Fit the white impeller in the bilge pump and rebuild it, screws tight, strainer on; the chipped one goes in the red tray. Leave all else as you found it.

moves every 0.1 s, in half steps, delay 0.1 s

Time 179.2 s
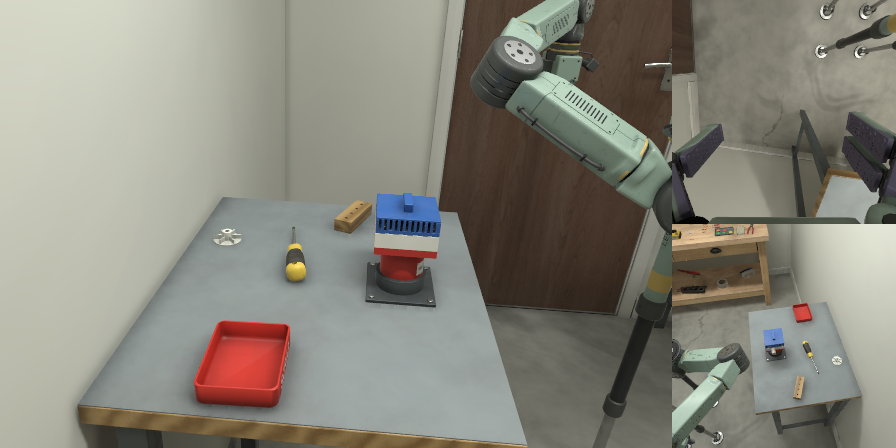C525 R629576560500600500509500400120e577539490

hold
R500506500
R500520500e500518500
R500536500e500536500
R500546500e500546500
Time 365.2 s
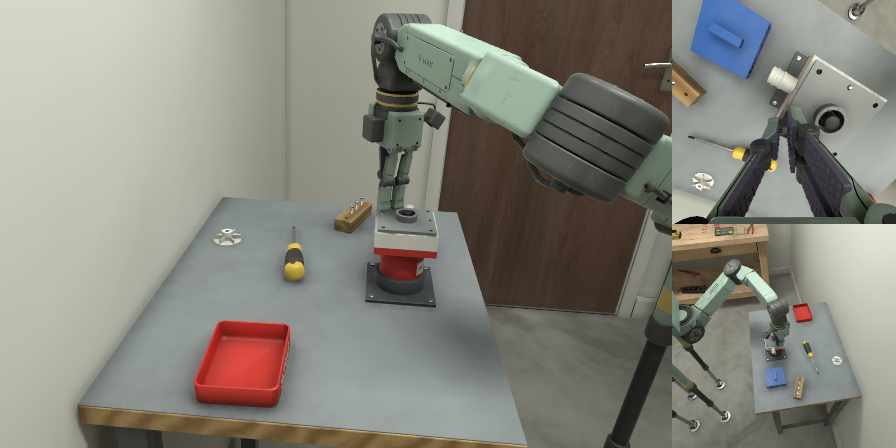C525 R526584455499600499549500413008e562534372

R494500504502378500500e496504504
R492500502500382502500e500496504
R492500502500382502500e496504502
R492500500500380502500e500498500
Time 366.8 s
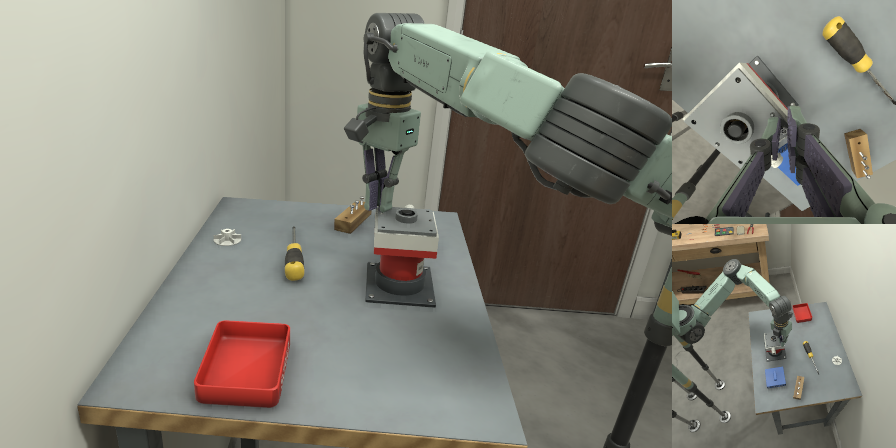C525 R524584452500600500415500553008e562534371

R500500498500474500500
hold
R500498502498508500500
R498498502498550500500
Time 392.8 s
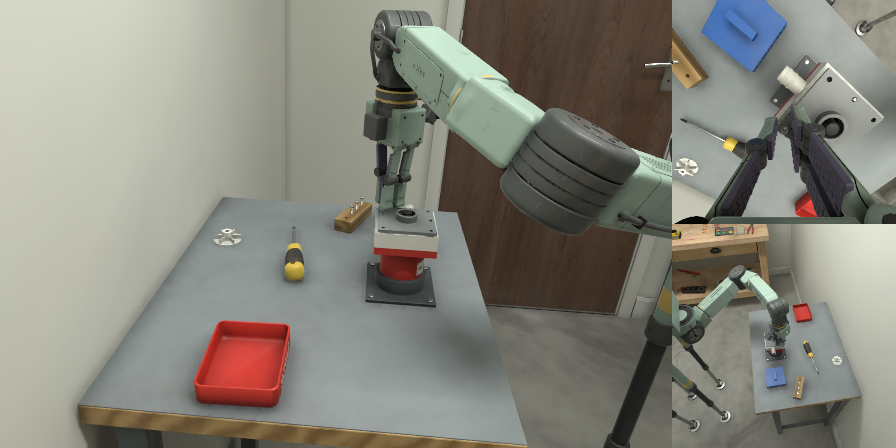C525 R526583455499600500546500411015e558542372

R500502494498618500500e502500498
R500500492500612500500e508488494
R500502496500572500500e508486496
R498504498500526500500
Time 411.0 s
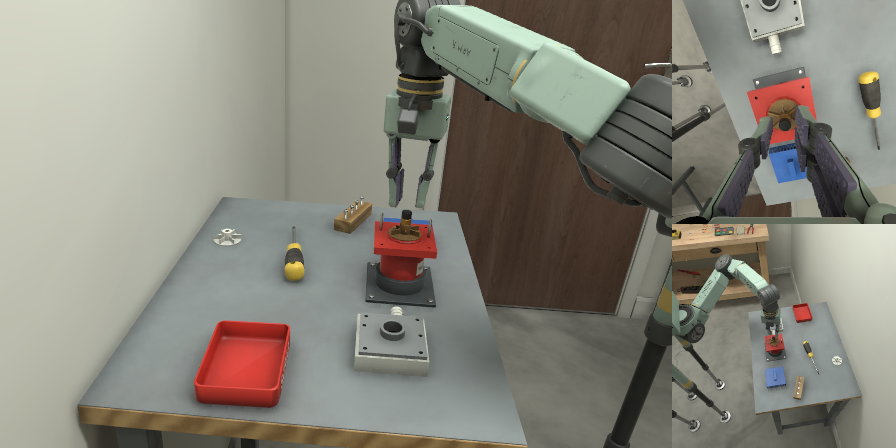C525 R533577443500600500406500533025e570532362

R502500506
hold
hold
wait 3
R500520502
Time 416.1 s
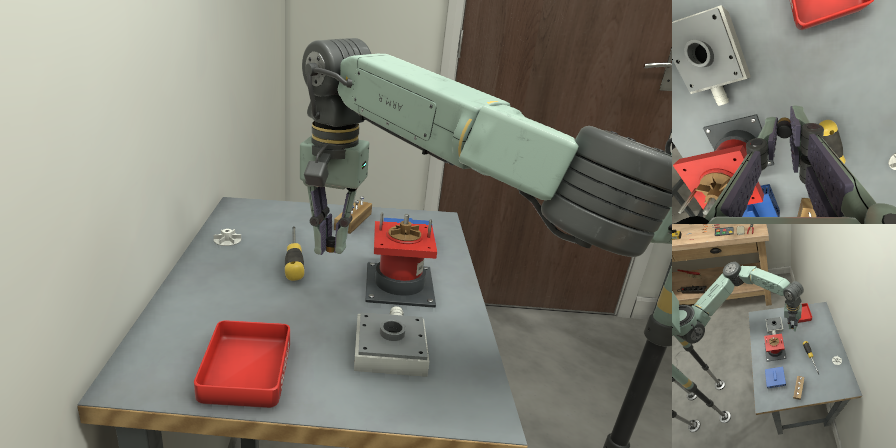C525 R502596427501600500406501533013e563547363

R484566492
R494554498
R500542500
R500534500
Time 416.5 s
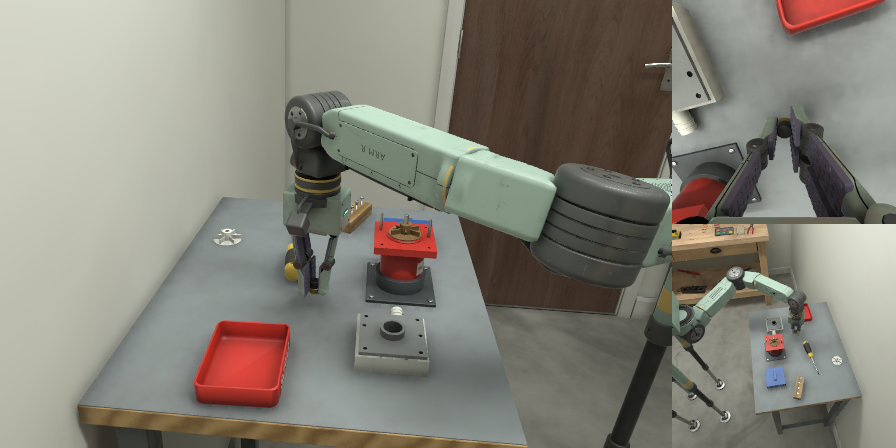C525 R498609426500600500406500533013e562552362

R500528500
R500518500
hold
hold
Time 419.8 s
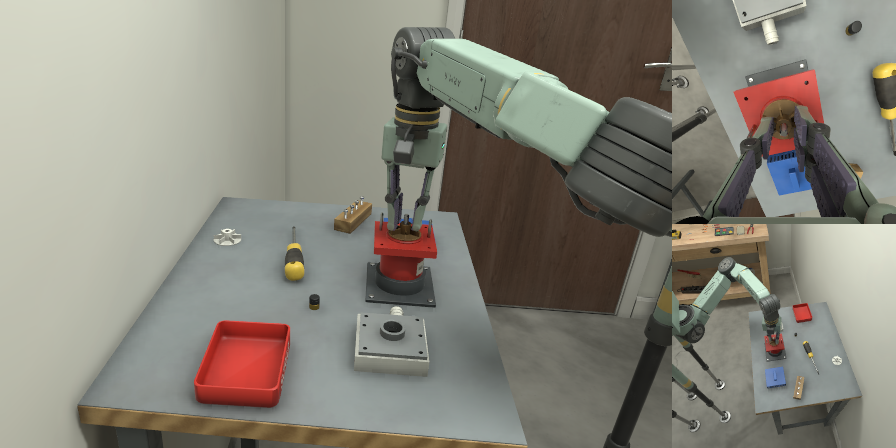C525 R533588444500600500406500534017e569537362

hold
hold
hold
hold
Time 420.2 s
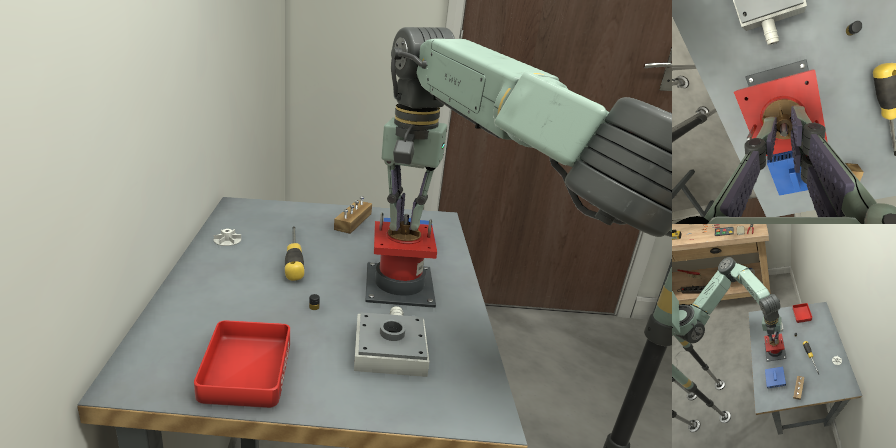C525 R533588444500600500406500534016e569537362

hold
hold
R500478500
R498454500
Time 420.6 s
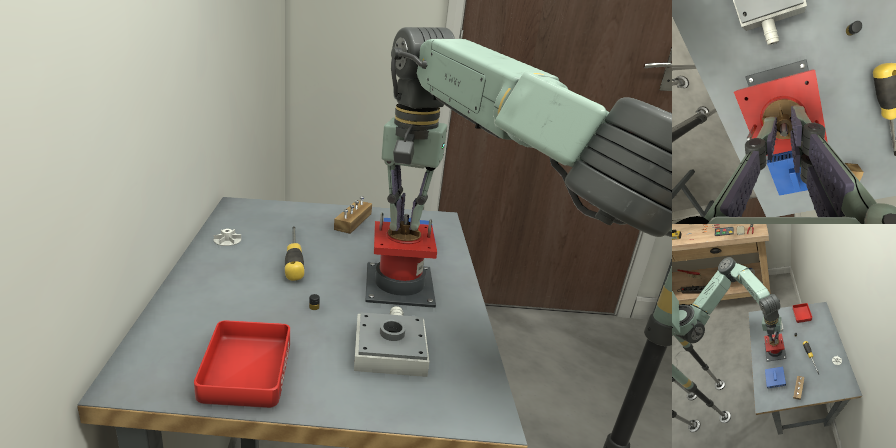C525 R533587444500600500406500534015e569536362

R492436492
R478434480
R449458451
R427490427e506518482
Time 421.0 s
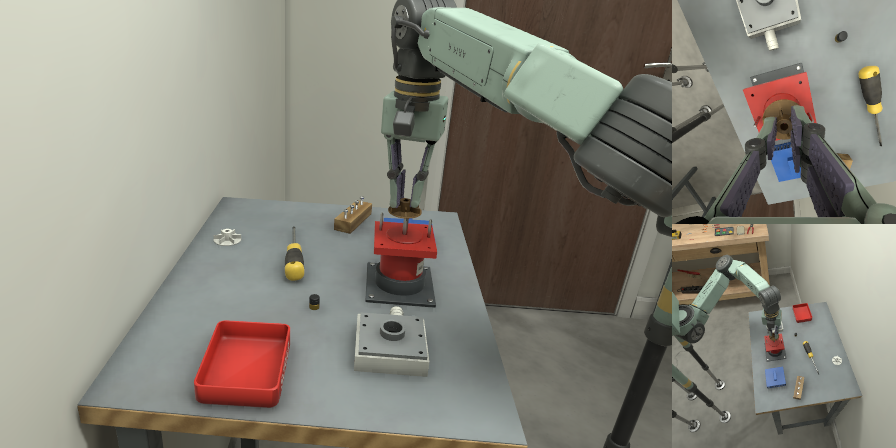C525 R530574441500600500406500534015e571532362

R415512415e502532478
R413524413
R415536415
R417546417
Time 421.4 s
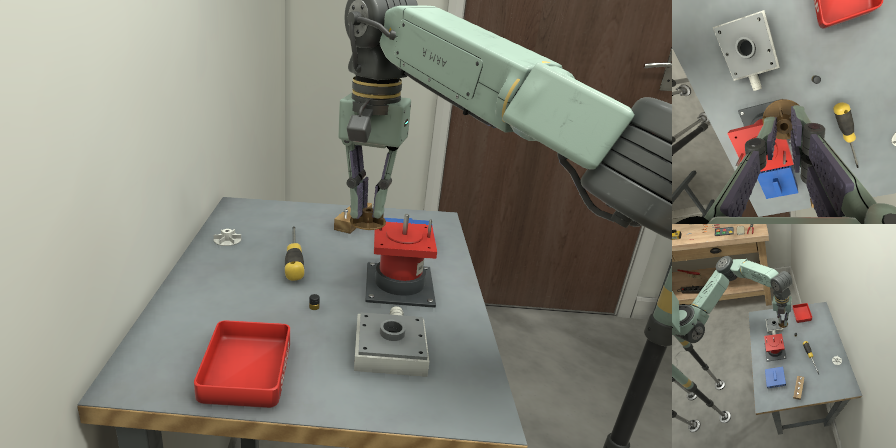C525 R514576426501600501406500534015e571537359

R419552421
R419552421
R419552423
R419552423
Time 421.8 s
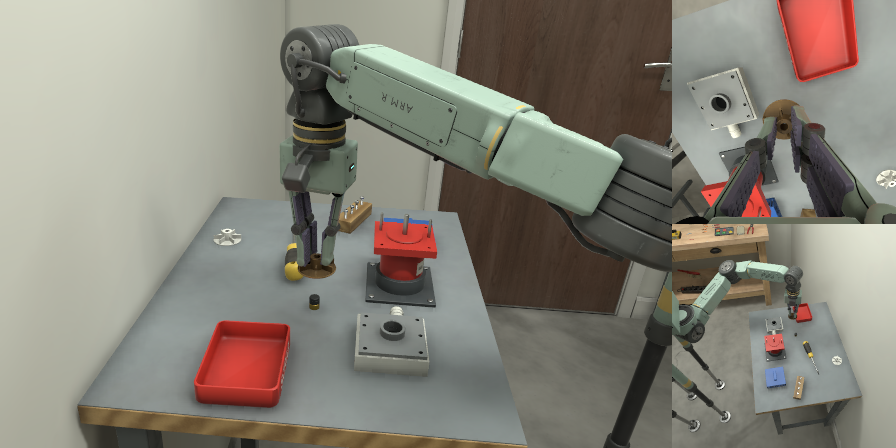C525 R495588406501600501406500534015e568545358

R425550427
R433544435
R449534451
R466522467
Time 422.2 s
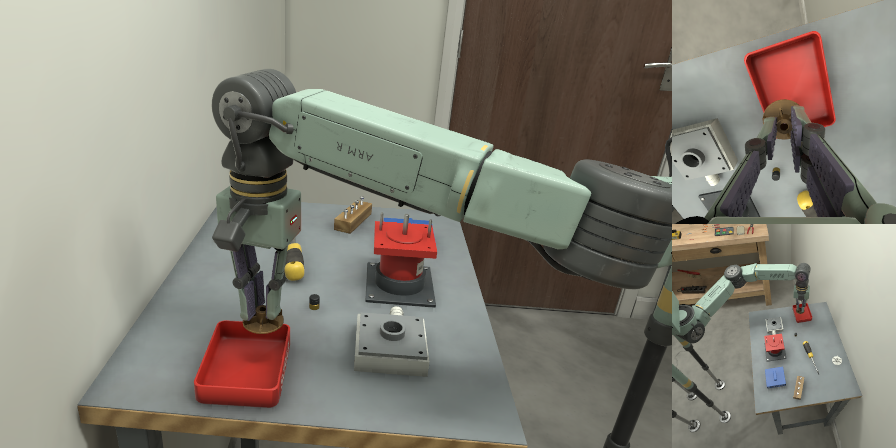C525 R480598391501600501406500534015e563551362

R482512486
R494504496
hold
hold
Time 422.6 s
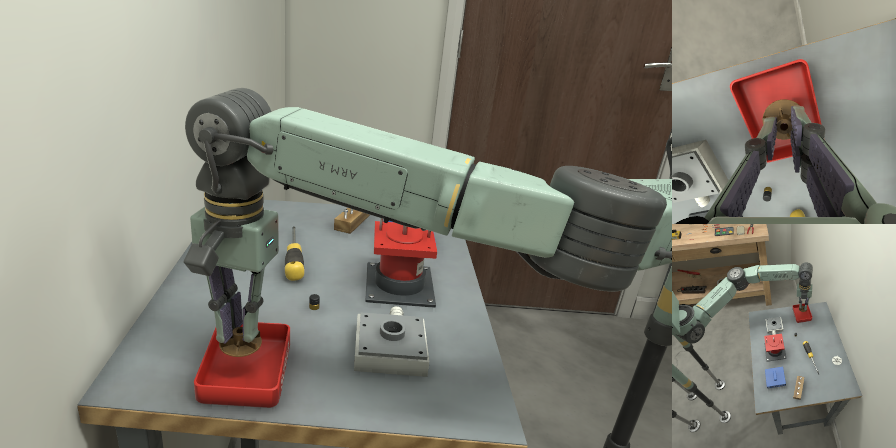C525 R476600388500600500406500534015e562552363

hold
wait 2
R506514506500498500500
R510528510
R506536508
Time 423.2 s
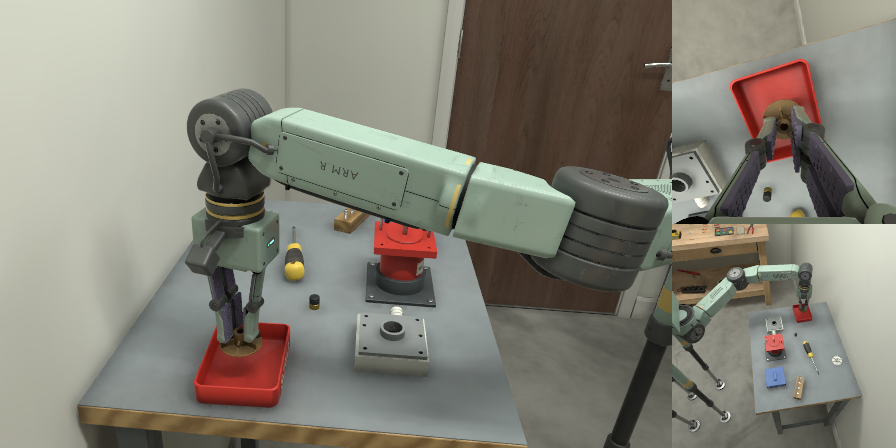C525 R477601388500600500406500533015e563552362

R502534502
R500534500
R500528500
R500516500
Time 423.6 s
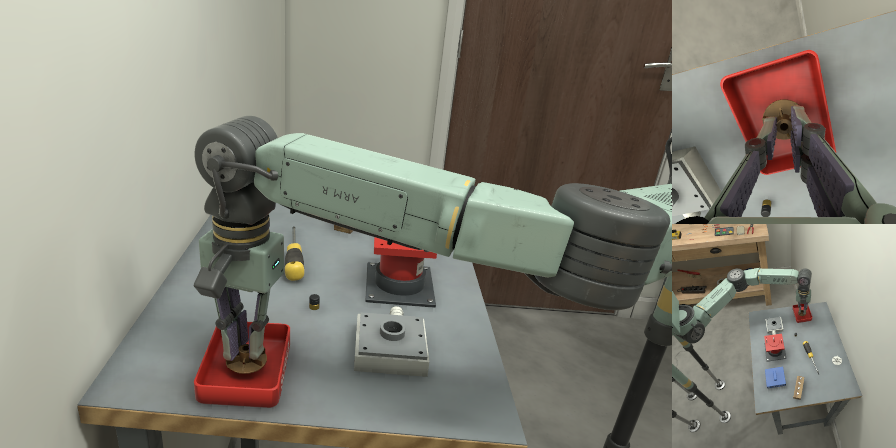C525 R478609389500600500406500533015e563556360

hold
hold
R500502500500500500512
hold
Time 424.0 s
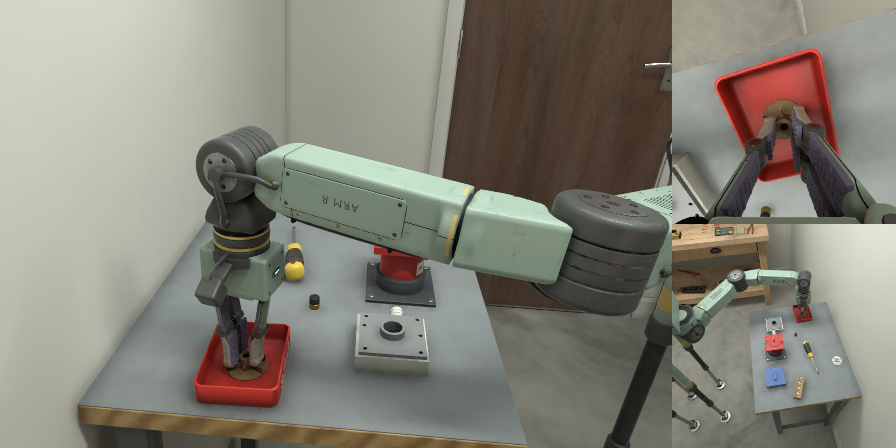C525 R478610389500600500406500533015e563556360

hold
hold
hold
hold
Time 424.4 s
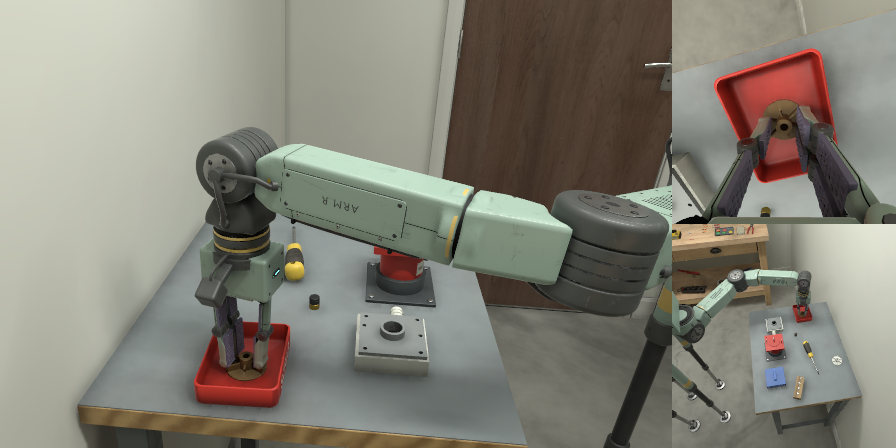C525 R478611389500600500406500533028e563557360

R500478500
R500460506
R501454536
R501462568
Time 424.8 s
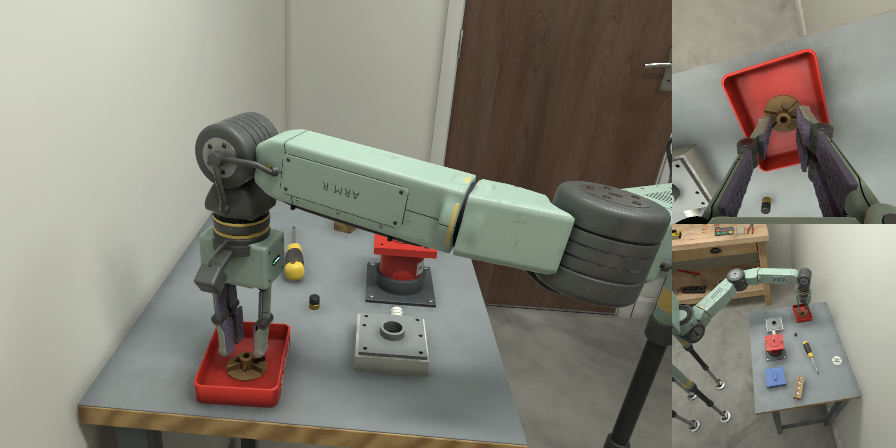C525 R478604392499600500406499533028e563553362

R501478594
R500490610e467500546
R502498618
R502500616
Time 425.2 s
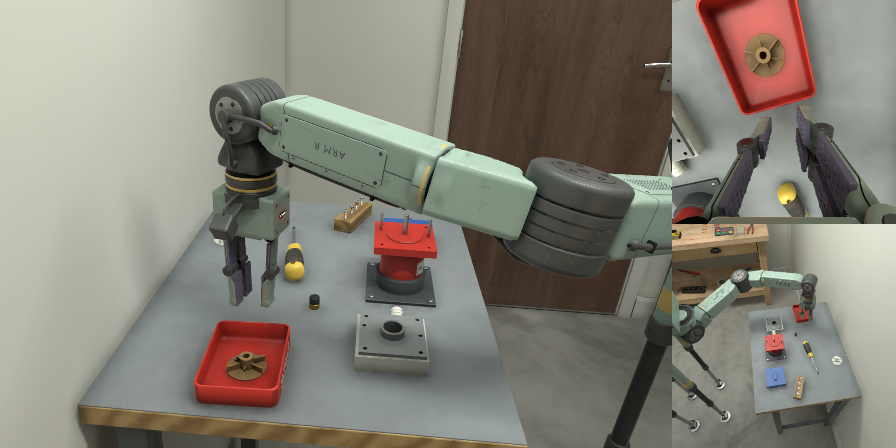C525 R478601412500600500406500533028e558552368

R502498620
R502496620
R502498618
R502498616
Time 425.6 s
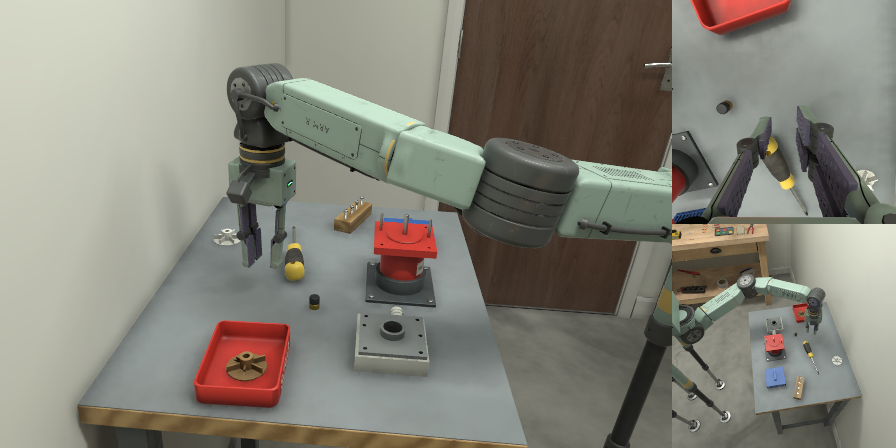C525 R478600437500600500406500533028e551551381

R502498606
R501498592
R501498568
R501500548
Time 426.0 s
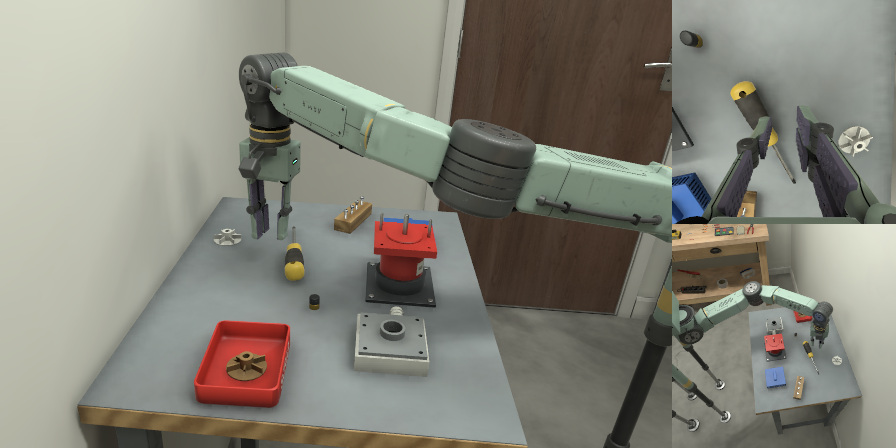C525 R479600460500600500406500533028e545551400

R500500524
hold
hold
hold
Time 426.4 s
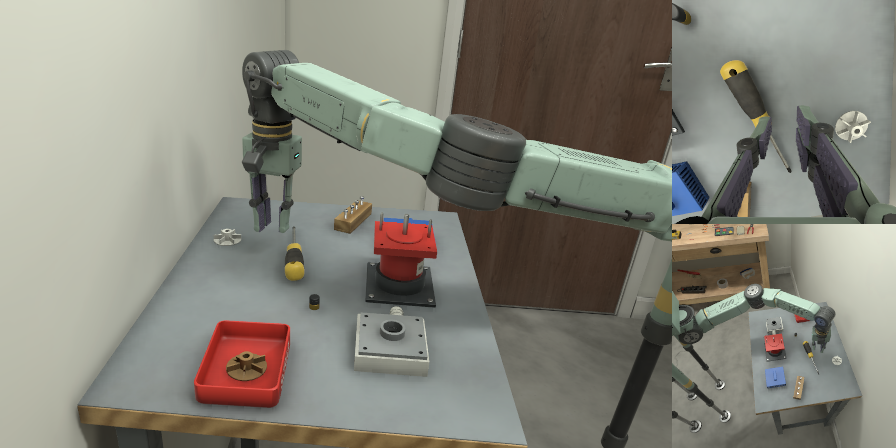C525 R479600464500600500406500533028e544551402

hold
B501499500
B507494500
B517486500
B529476500
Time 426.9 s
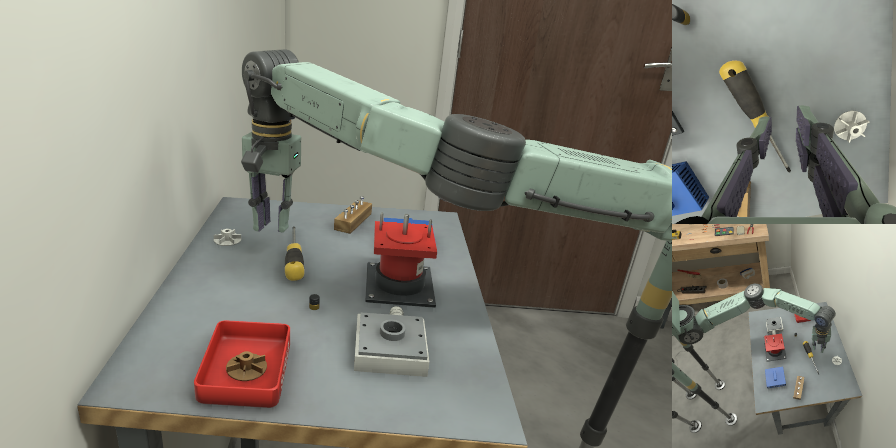C525 R478600464500600500406500533028e543551403

R498504502 B537470499
B538468499
B535471500
B527477500
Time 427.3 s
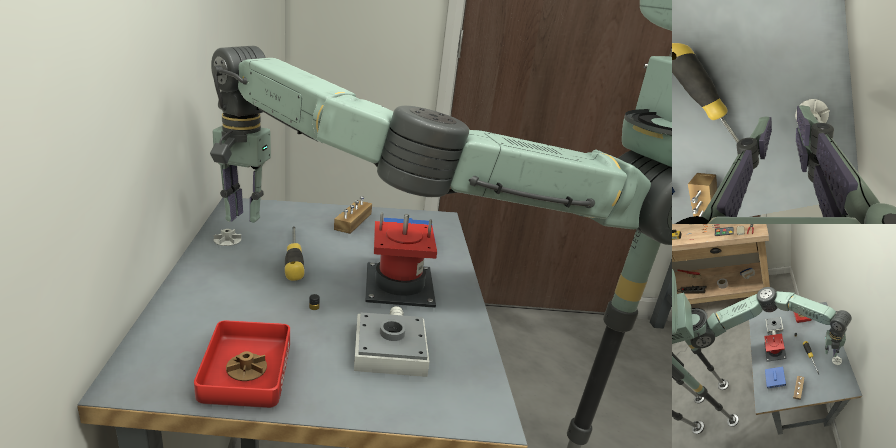C525 R463600475500600500406500533028e528551413

B515488500
hold
hold
hold
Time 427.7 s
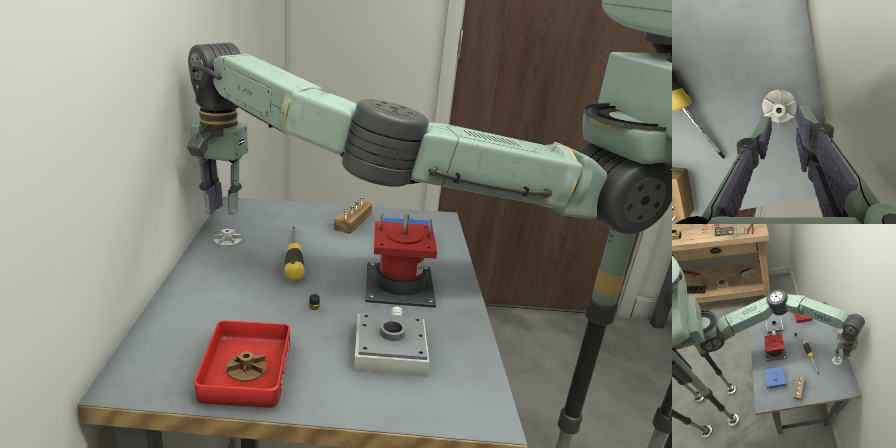C525 R454600481500600500406500533028e520551419

hold
hold
hold
R500512498
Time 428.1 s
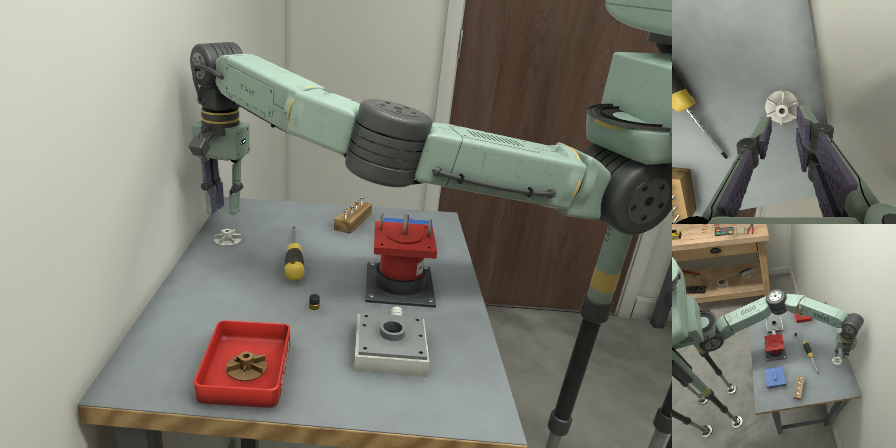C525 R455600480500600500406500533028e520551419

R502528498
R502540498
R502544498
R502540498
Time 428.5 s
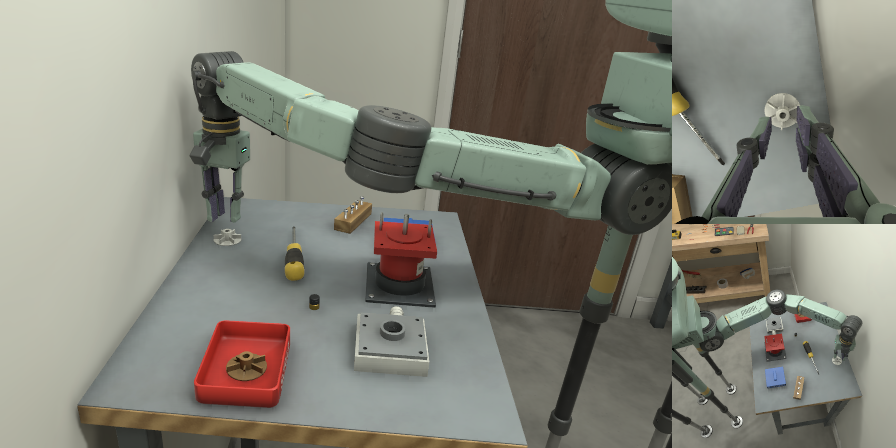C525 R455606480500600500406500533028e520554417

R500528498
R500514500
hold
hold
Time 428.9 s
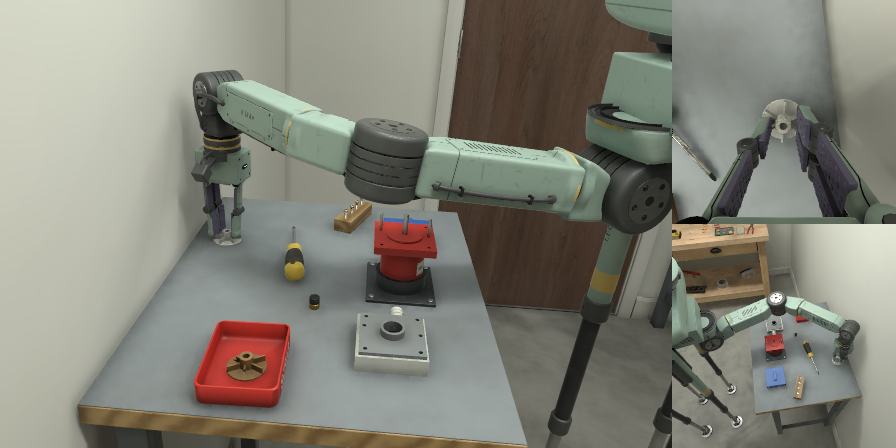C525 R455611480500600500406500533028e520556417

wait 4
R500500500500500500473
hold
hold
hold
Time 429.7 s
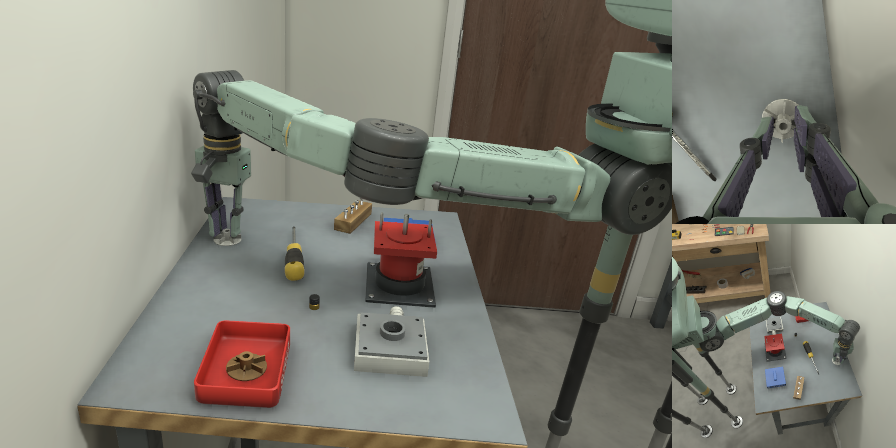C525 R455611480500600500406500533016e520556417

hold
hold
hold
hold
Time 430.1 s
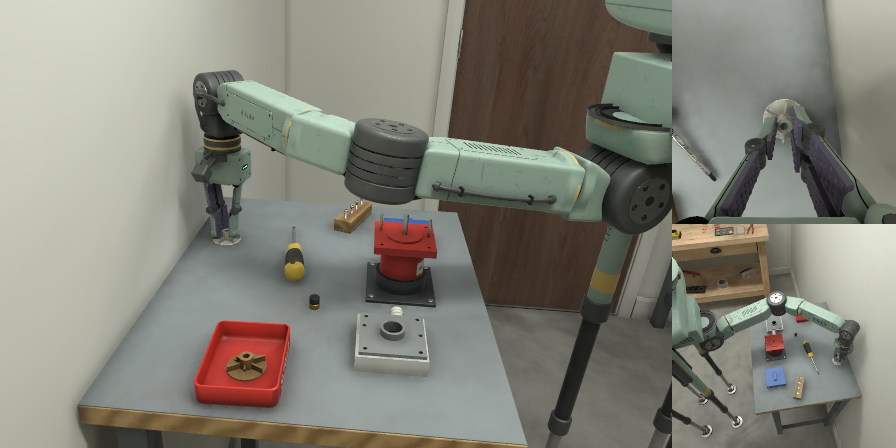C525 R455611480500600500406500533015e520556417

hold
hold
R502480498
R508458496
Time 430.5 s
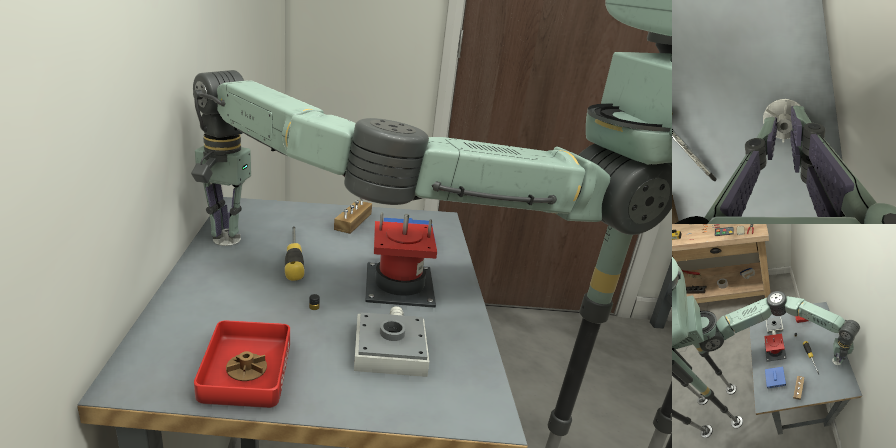C525 R455611480500600500406500533015e520556417

R530444486
R556444475
R579444463
R593444457
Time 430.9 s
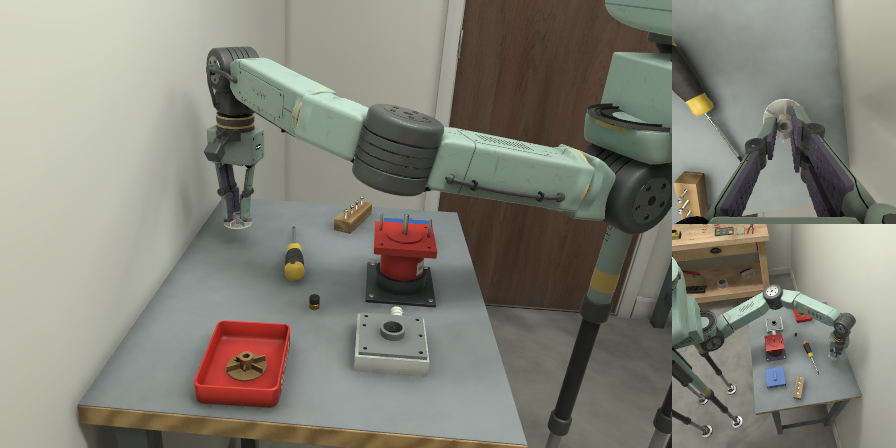C525 R466598475499600500406499533015e524548406

R597446457
R597446457
R595448457e543478435
R593448457500500496500
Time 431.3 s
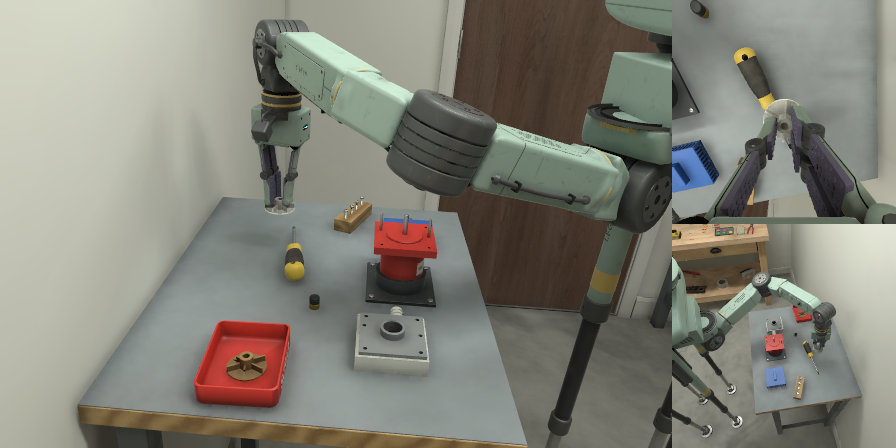C525 R484588467498600500406498533015e532542393

R587452459
R576458465
R558468473
R540478483
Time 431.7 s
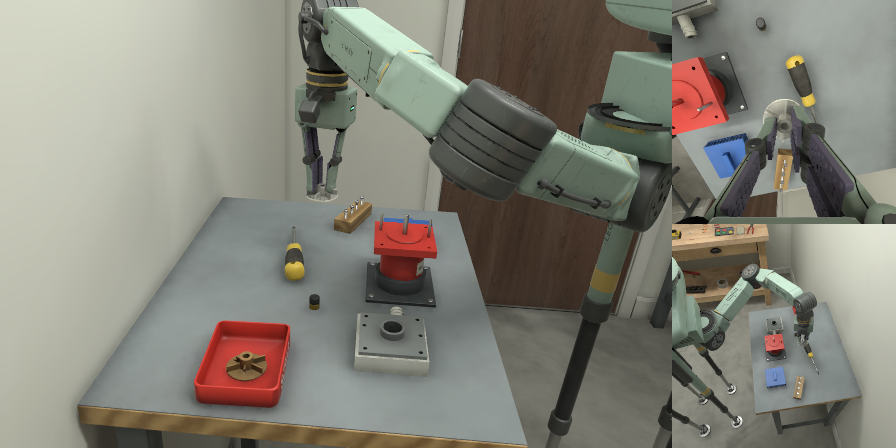C525 R503577458499600500406499533015e543537380

R520490492
hold
R500500500
hold
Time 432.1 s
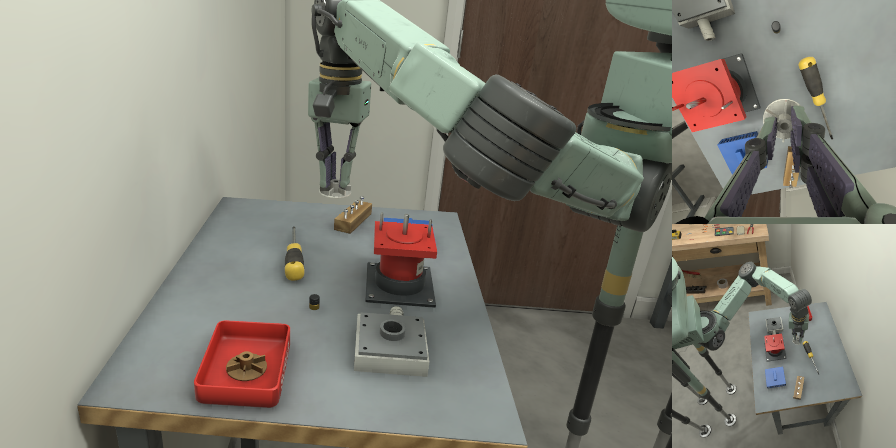C525 R505576457500600500406500533015e544536378

B499501500
B492505500
B479512500
B465519500
B457524500
